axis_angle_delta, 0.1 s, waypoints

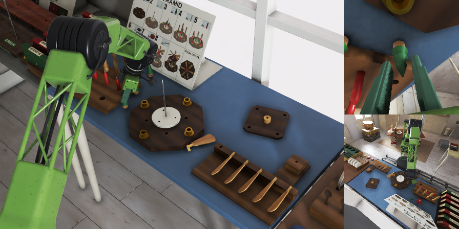R 957 259 808, -18 33 -93, -88 -47 0, 28. Base. Camera -95 -575 1950, 63 37 -68, 46 -89 -6

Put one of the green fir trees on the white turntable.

position: -0.1 0.2 -0.4; rotation: -0.33 -0.55 0.77 0.9
base: 0.0 0.0 0.0
